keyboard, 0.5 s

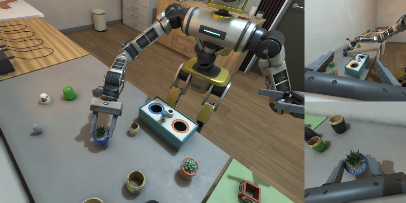R -138 506 351, -11 60 -79, -99 -1 13, 59. L 406 295 372, -97 7 23, 24 33 91, 110. Base. Camera 572, 7 68 73, 99 -10 0

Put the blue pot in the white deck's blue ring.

R> d3 r15 w2 q1 x5
